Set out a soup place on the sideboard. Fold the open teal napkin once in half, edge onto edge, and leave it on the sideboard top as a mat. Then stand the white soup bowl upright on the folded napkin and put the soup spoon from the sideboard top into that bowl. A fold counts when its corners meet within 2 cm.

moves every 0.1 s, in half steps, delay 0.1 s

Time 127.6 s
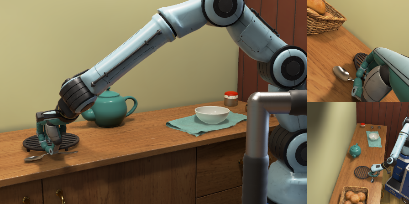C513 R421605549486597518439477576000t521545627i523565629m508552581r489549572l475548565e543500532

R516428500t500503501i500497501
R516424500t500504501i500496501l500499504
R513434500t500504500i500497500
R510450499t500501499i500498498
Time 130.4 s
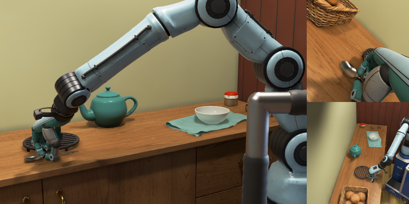C513 R420611548498600503430496571004t520540628i522572630m507552588r488548578l474547571e540501535

Rt500503500i500497500
Rt500505500i500495500
Ri500495500
Rt501500500i500499500
Rt500501499i500498499m500500499
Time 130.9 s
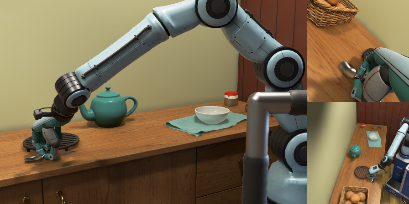C513 R420611548498600503430496571000t520543628i522569630m507552588r488548578l474547571e540501535

Rt501503498i501497498m500500496r500500497l501500497
Rt500503498r500500496
Rt500503499i500496499m500500496l501501497
Ri500497499m500500496r500500497l501500497
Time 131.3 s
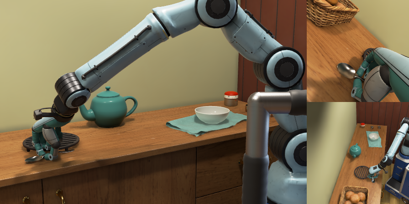C513 R420612548498600503430496571000t521543627i522568629m507552584r489548575l475547568e540501535

Rm500500496r500500497l500500497
Rt500503499i500497499m500500496r500500497l500500497
Rt500502499i500498499r499501497
Ri500499500m500501499r499502499l500501499
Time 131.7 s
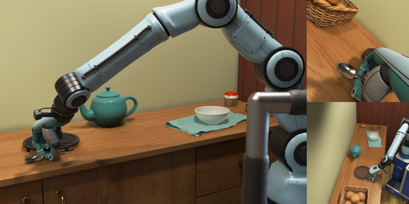C513 R420611548498600503430496571000t521544628i522567629m508552579r489548571l475547564e540501535

Rm500501501l500501500
hold
Rm500500502r500500501l501500501
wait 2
R500498500
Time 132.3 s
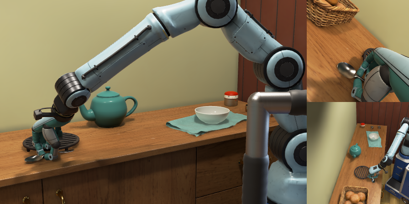C513 R420611548498600503430496571000t521544627i522567629m508552581r488549572l475548565e540501535

R500492500
R500484500
R500480500
R500476500
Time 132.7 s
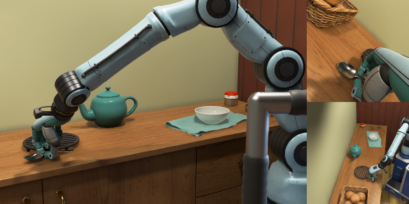C513 R420610548498600503430496571000t521544627i522567630m508552581r488549572l475548565e540501535

R500474500
R500468500
R500464500
R500460500t500501500i500497499
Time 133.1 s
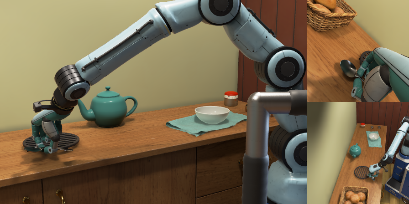C513 R420606548498600503430496571000t521544627i522567630m508552581r488549572l475548565e542500535

R500462500t500501500
R500470500
R502482499t500502500
hold
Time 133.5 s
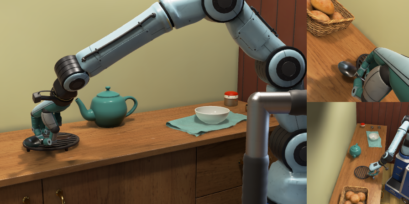C513 R420600548498600503430496571000t521545627i522565629m508552581r488549572l475548565e544498535

hold
Ri500498500
hold
R501498502i500498499
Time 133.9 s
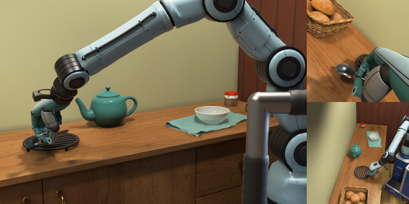C513 R420599547498600503430496571000t521546627i522565630m508552581r488549572l475548565e544497535

R511492509t500502500
R524482519502500499500
R544466533t500502499
R560454543502502496500i500498499
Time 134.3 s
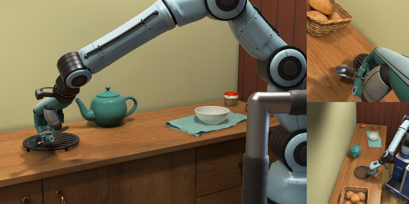C513 R422597549498600503430496571000t521547628i522564629m508552581r488549572l475548565e546497536

R573450551503502495500
R578452557505502493500
R582456559i500497499m500500499r500501499
R585462562503502495500t501502499l500500499
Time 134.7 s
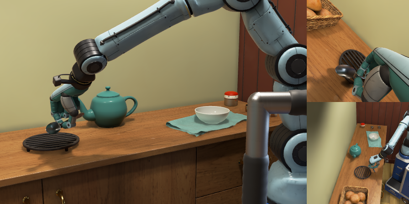C513 R435589558500600505431497572000t521547627i522564629m508552581r488549572l475548565e557491539

R587470562505502493500m500500498r500501498
R587476562506502492500t501503499l500501498
R589484564506502492500t500503499m500501498r500501498
R589490564506502492500
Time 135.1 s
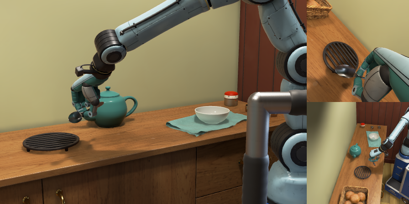C513 R450584569504600507431497572000t521547627i522563629m508552579r488550570l474549563e570486541

R590496565505502493500i501497499
R590498565505502493500m500500499l500500499
R591498564505502493500
R590498562505502493500
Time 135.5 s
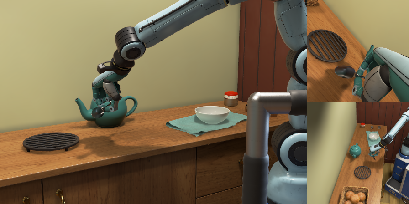C513 R465584580507599510432498573000t521548627i523563630m508553577r488551569l474549562e583484543

R590498562505504493500
R590500562505504493500
R590500565505502493500
R590500565505502493500
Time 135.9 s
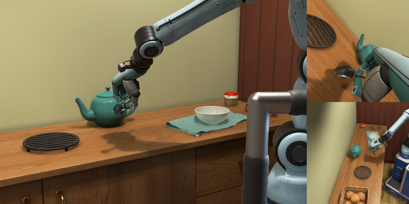C513 R481583591511599512433498574000t521548627i523563630m508553577r488551569l474549562e594482542

R590500565505502493500
R590498562505502493500
R590498562505502493500
R590498562505502493500
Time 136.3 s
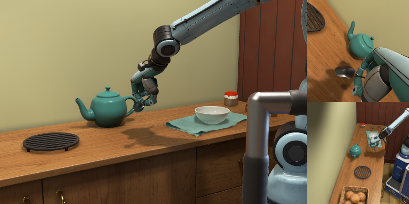C513 R496583602514598514433499575000t521548627i523563630m508553577r488551569l474549562e604482540

R591500564506502492500
R590500565506502492500
R590498565505502493500
R589500564505502493500
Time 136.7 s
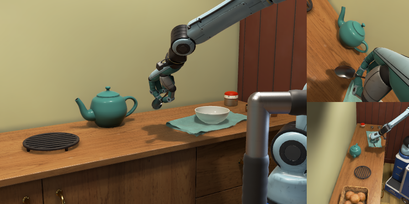C513 R512583614518597516434499575000t521548627i523563630m508553577r488551569l474549562e611482536

R590498562506502495500
R590500562506502495500
R591498564505502493500
R590498565505502493500
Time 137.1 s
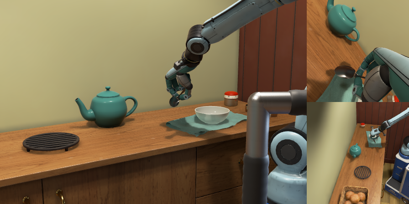C513 R528583625521596519435499576000t521548627i523563630m508553577r488551569l474549562e615483531

R590498565506502492500
R590498565506504492500
R591500564
R589500564505502493500
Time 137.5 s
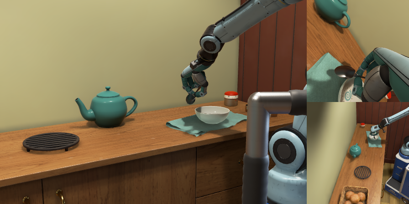C513 R543583636525595521436500577000t521548627i523563630m508553577r488551569l474549562e615482527

R583502560506502492500
R575504554506502492500
R560518543
R546534532
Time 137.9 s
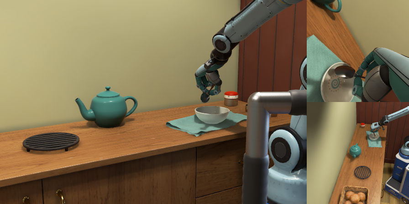C513 R557584646528593523437500577000t521548627i523563630m508553577r488551569l474549562e612482526

R527544519
R513542510
R505530503e492498515
Re495496510
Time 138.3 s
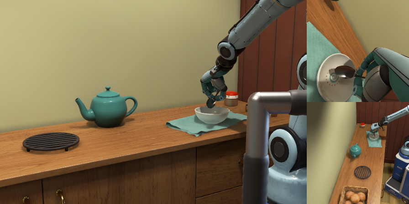C513 R562591649529593523437501578000t521548627i523563630m508553577r488551569l474549562e609482529

hold
hold
hold
hold
R500512500500500503500
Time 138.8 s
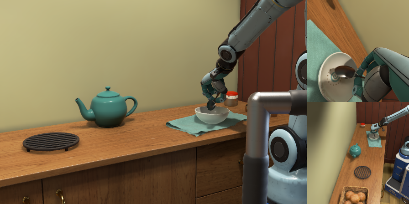C513 R562592649529593523437500578000t521548627i523563630m508553577r488551569l474549562e608481530

R500524503497500505500t501502500i500497498
R501534504494500508500
R501534504492500509500
R501530502
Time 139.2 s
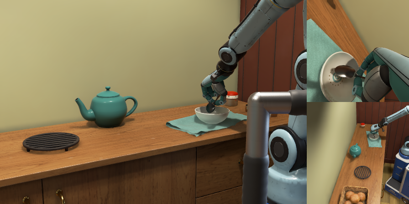C513 R562595649527594522437500578000t521547628i523563629m508553577r488551569l474549562e607481532

R500526500
R500522500
R500520500
R500518500
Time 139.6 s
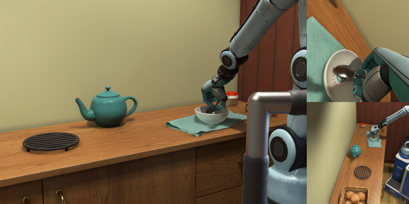C513 R562600650524595520437500578000t521547628i522563629m508553577r488551569l474549562e605481536

R500516500
R500510500
hold
hold
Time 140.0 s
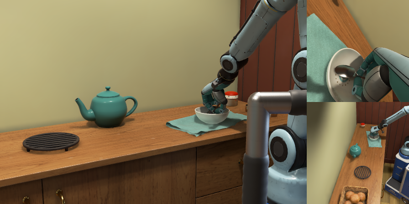C513 R562603650524595519437500578000t521547628i522563629m508553577r488551569l474549562e604481537

hold
R498500501i500498499
R497500503t500501500i500499500
R495500504t500499500i500501500
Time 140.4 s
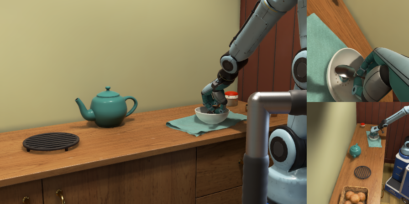C513 R562603650524595520437500578000t521547628i522563629m508553577r488551569l474549562e604481537

R495500504
R497500505t500498500i500501500
Ri500501500
Rt500495500i499506500m500500501
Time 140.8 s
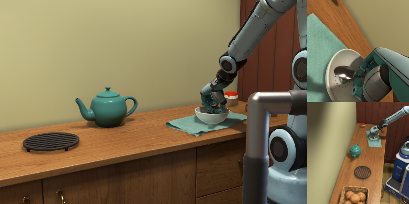C513 R561603650524595520437500578000t521546628i522565630m508553577r488551569l474549562e604482538

R498496501t500492500i499510499m500499506r500499502l501498503
R498488501t500491500i499510499m500500505l501497504
R498476501t500495500i499506500m500499507r500497505l500499503
R500468500m500499506r500497505l501498503
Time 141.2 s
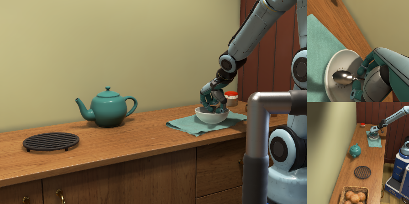C513 R561602651524595520437500578009t521537628i521575629m508553582r488549571l475547565e604481538

R500464500t500499500l500500502
R500464497m500500503r500500503l501500502
R499462498l501500502
R498458494497500503500r500500502l501500502
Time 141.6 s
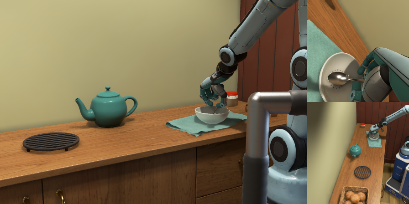C513 R561596651524595520437500578010t521536628i521576629m508551588r489547576l475546568e605480536

R496452493497500505500r500501502l500500502
R494442487494500508500
R492430481492500509500l500500501
R489420478491500511500
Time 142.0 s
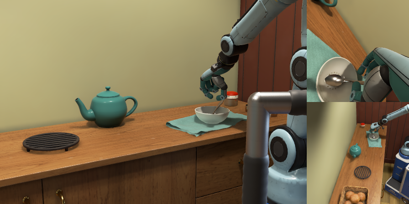C513 R560588649521596518437500578011t521535628i521576629m508551588r489548578l475546570e607480531

R490418477491500511500
R490418477489500512500
R490422477491500511500
R492434481492500509500
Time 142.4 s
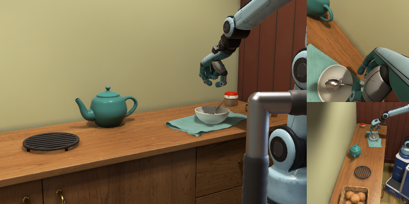C513 R558574645515598512437500578011t521535628i521576629m508551588r489548578l475546570e610480523

R493450485494500508500
R496470493
hold
hold
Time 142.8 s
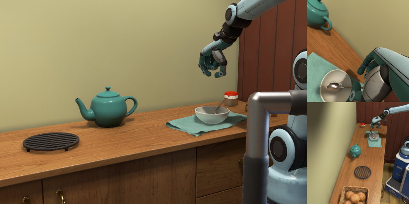C513 R557566642511599509437500578011t521535628i521576629m508551588r489548578l475546570e612481518

hold
hold
hold
hold
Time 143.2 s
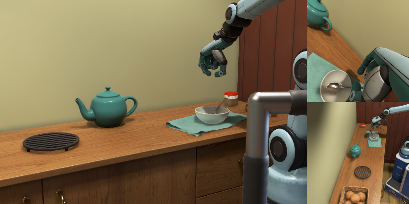C513 R557566642511599509437500578011t521535628i521576629m508551588r489548578l475546570e612481518

hold
hold
hold
hold
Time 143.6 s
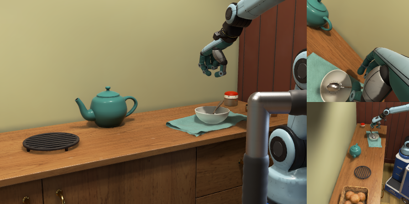C513 R557566642511599509437500578011t521535628i521576629m508551588r489548578l475546570e612481518

done
